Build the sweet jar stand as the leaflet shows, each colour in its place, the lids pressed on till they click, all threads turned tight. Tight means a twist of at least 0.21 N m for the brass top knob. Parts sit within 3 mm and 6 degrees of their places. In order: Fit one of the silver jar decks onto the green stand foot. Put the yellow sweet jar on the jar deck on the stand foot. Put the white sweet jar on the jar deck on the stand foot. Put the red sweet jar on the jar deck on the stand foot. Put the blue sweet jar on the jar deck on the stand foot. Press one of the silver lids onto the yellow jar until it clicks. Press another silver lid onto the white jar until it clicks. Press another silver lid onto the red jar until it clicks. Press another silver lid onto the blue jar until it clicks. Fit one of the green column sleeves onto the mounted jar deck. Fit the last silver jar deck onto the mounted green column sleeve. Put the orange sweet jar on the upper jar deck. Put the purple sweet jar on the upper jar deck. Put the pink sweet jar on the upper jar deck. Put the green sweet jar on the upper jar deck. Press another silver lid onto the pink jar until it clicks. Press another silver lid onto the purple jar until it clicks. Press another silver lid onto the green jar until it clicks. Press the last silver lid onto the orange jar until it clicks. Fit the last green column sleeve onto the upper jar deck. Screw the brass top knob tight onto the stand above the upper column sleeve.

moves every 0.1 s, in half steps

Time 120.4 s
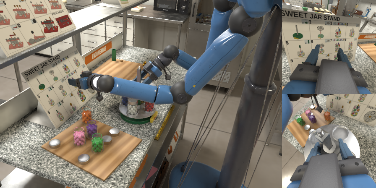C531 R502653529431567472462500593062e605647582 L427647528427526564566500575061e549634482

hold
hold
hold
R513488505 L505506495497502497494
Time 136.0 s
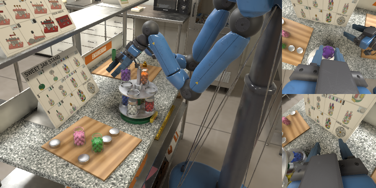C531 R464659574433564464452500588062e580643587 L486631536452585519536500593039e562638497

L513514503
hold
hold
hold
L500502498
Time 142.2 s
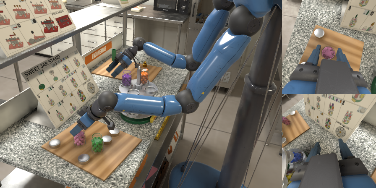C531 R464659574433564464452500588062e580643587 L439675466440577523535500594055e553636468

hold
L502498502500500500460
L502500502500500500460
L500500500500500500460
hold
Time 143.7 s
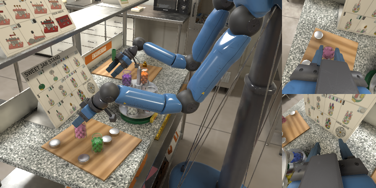C531 R464659574433564464452500588062e580643587 L442665468440577523536500593038e554637469

L552444548500508500500
L560446556500510500500
L562446558500510500500
L562446558500510500500
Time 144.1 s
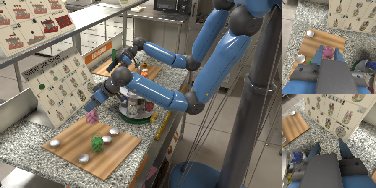C531 R464659574433564464452500588062e580643587 L454652479442577526542501591038e561641472

L563446559502510500500
L565448559502510500500
L565450559500510500500
L565450559500510500500
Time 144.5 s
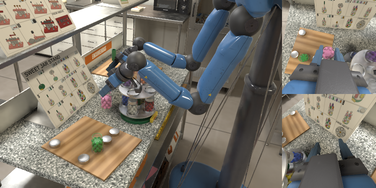C531 R464659574433564464452500588062e580643587 L467642490443577530547500588038e567643476

L567452561500510500500
L568456562502510500500
L568462562502510500500
L565472559500508500500
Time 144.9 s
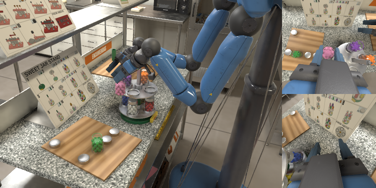C531 R464659574433564464452500588062e580643587 L483631505445576534554500584038e571644479

L559482552500508500500
L551496544502508498500
L539510534502506498500
L523516521
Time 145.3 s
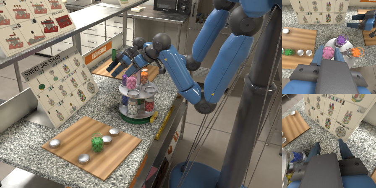C531 R464659574433564464452500588062e580643587 L494630515448577537558500582038e576645481

L512518509
L505512503
hold
hold
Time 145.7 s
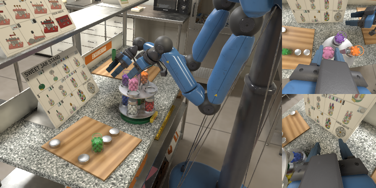C531 R464659574433564464452500588062e580643587 L496633516448577537558500581038e580646481

hold
L500500500
L500504498
L500508498
L500508500500502502500
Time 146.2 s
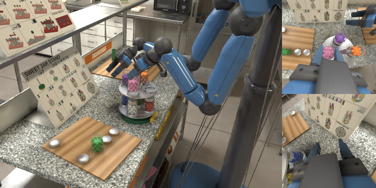C531 R464659574433564464452500588062e580643587 L496634516448577538558500581038e580646480

L500508500
L500510500
L500510500
L500508500
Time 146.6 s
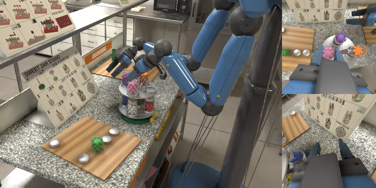C531 R464659574433564464452500588062e580643587 L495636516448576538559500581038e583646480

L500508500
L500508500
L500506500
hold
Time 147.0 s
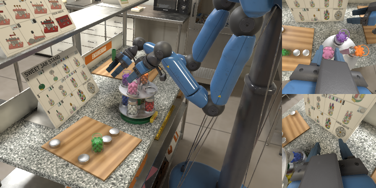C531 R464659574433564464452500588062e580643587 L495638516448576538559500581038e584647479

hold
L500500500500500500517
hold
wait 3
L502500500
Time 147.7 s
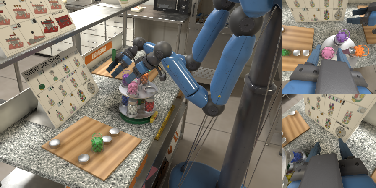C531 R464659574433564464452500588062e580643587 L495638516448576538559500581055e584647479

L502496500
L502482500
L501468496
L497462486500498500500
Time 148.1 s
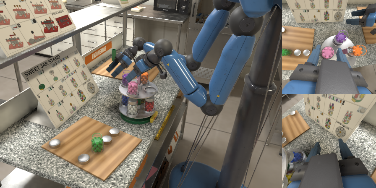C531 R464659574433564464452500588062e580643587 L496635516448576538559500581055e581646480

L492464475
L483476461500496502500
L473492447501494504500
L464510432503492503500
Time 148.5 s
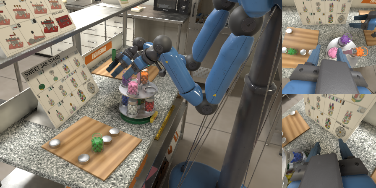C531 R464659574433564464452500588062e580643587 L492629507446575537556501583055e576645479

L458524423503490503500
L455536422503490503500
L454544424501490506500
L455548428501490506500
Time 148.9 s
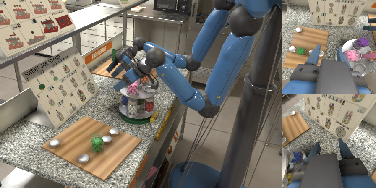C531 R464659574433564464452500588062e580643587 L482637490441573534550500586055e578646475

L455550430501490504500
L457554430501490504500
L458554432501490506500
L457556430501488506500
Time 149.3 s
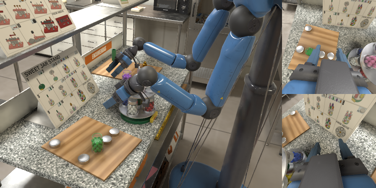C531 R464659574433564464452500588062e580643587 L472648475436570531544500590055e578646472

L456554432501488506500
L459550438501490504500
L464548443501492504500
L471544455501494504500
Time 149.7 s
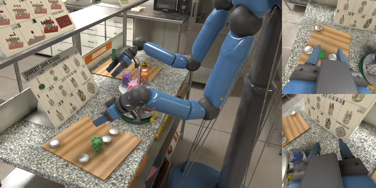C531 R464659574433564464452500588062e580643587 L463660461432568528538500593055e575645469

L481540470500494502500
L490532484
L496524493
L500512498
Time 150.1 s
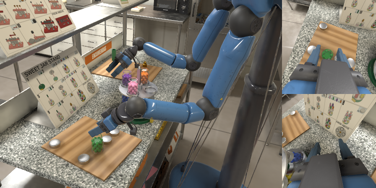C531 R464659574433564464452500588062e580643587 L460667456431567526536500593055e575645468

hold
hold
L500514502
L499528504
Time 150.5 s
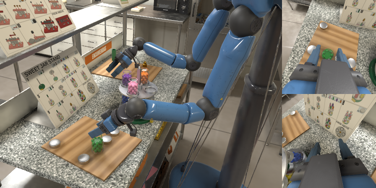C531 R464659574433564464452500588062e580643587 L460669456431567526535500594055e575645469

L500530502
L500524500
L500514500
hold
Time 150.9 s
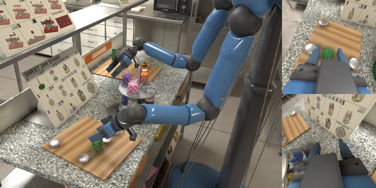C531 R464659574433564464452500588062e580643587 L460675456431567526535500594055e576645469

hold
L502498500500500500460
L502500500500500500460
L500500500500500500460
hold
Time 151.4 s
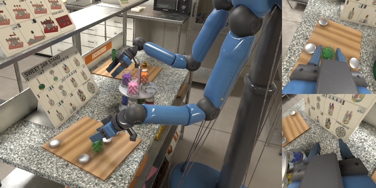C531 R464659574433564464452500588062e580643587 L460675456431567526535500594040e576645469

L500498500500500500460
L500500500500500500490
L500496500500500500490
L502480500500500500490
L503462503
